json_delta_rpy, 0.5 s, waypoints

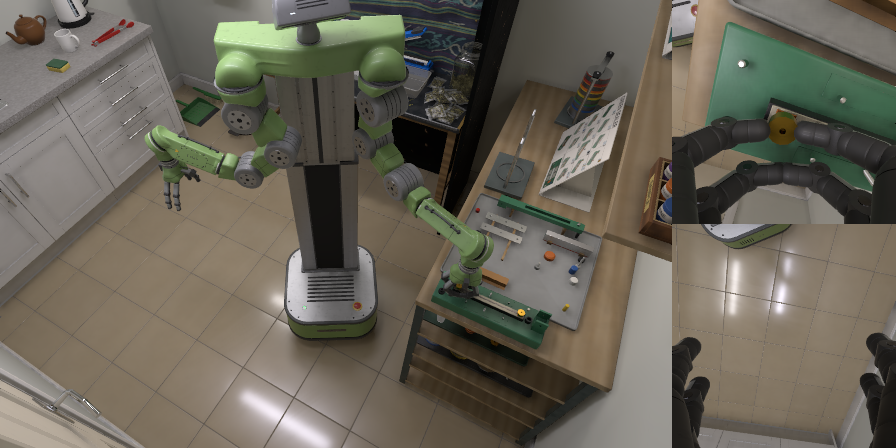R 22 -514 143, 0 0 -100, 95 -31 0, 126, tips 18 -74 147, 18 74 147, -18 74 147, -18 -74 147. L 436 439 73, 0 -1 -100, 21 98 -1, 16, tips 17 14 130, 18 -18 130, -18 -5 130, -18 5 130. Base. Camera 1136 77 1341, -62 -2 -79, 2 100 -4

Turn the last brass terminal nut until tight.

{"right": {"position": {"x": 0.2, "y": -0.4, "z": -0.2}, "ring": {"ring_x": 0.0, "ring_y": 0.1, "ring_z": 0.0}}, "left": {"position": {"x": -1.2, "y": -3.9, "z": -0.7}, "rotation": {"roll": 0.2, "pitch": 0.0, "yaw": -10.8}, "grip": 0.00, "thumb": {"thumb_x": 1.5, "thumb_y": -26.9, "thumb_z": -23.5}, "index": {"index_x": 0.0, "index_y": 37.5, "index_z": -34.9}, "middle": {"middle_x": 0.0, "middle_y": 35.4, "middle_z": -39.4}, "ring": {"ring_x": 0.0, "ring_y": -35.3, "ring_z": -39.4}}, "base": {"forward": 0.1, "left": -0.1, "turn_left": 0.0}}
